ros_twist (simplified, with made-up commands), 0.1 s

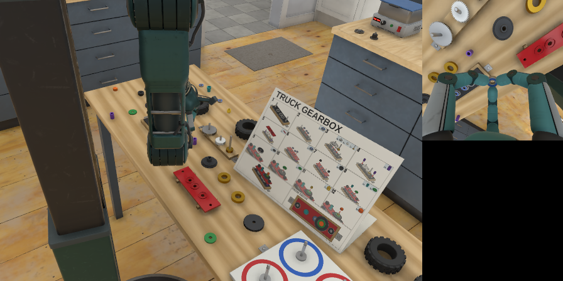R 215 332 112, 1 -1 -100, -81 -59 0, 15, tips 0 -16 137, 14 8 137, -14 8 137. Base. Camera -57 -584 836, 29 72 -63, 94 -33 5

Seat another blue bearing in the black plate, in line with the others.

twist: {linear: {x: -0.041, y: 0.127, z: -0.041}, angular: {x: 0.07, y: -0.04, z: 0.64}}
gripper: {position: 0.000}
thumb: {thumb_x: 0.000, thumb_y: 0.000, thumb_z: 0.000}
index: {index_x: 0.000, index_y: 0.000, index_z: 0.000}
middle: {middle_x: 0.000, middle_y: 0.000, middle_z: 0.000}
cmd_vel: {linear: {x: 0.000, y: 0.000}, angular: {z: 0.00}}
